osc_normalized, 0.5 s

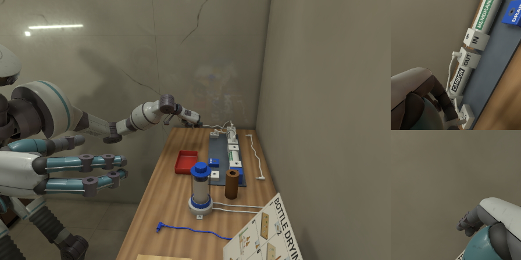R 685 -141 511, 32 93 -21, 95 -32 1, 119, tips 21 -14 152, 30 130 154, 6 130 155. L 507 774 136, -10 62 -78, -97 -22 -5, 0, tips 23 -43 132, 28 -71 135, 9 -56 79. Base. Camera 984 -397 724, -33 84 -44, 93 37 -1

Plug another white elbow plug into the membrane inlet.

[0.000, 0.000, 0.000, 0.000, 0.000, 0.000, -1.00, 0.000, 0.000, 0.000, 0.000, 0.000, 0.000, 0.000, 0.000, 0.000, 0.680, -0.270, 0.134, 0.402, 0.035, 0.037, 1.00, -0.006, 0.014, 0.011, -0.002, -0.011, 0.011, 0.000, 0.000, 0.000, 0.000, 0.000, 0.000]
